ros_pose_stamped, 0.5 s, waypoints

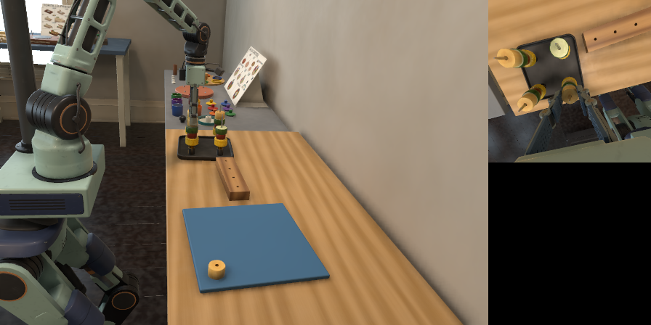R 368 344 143, 0 -1 -100, 0 -100 1, 34. Base. Camera 278 -940 578, 20 89 -42, 98 -17 9
pose: {position: {x: 0.3678, y: 0.3437, z: 0.1430}, orientation: {x: 1.000, y: -0.001, z: -0.001, w: 0.003}}
gripper: {position: 0.0343}
base: {forward: 0.0000, left: 0.0000, turn_left: 0.000}

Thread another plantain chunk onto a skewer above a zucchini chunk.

pose: {position: {x: 0.3677, y: 0.3436, z: 0.1370}, orientation: {x: 1.000, y: -0.001, z: -0.001, w: 0.002}}
gripper: {position: 0.0495}
base: {forward: 0.0000, left: -0.0001, turn_left: 0.000}
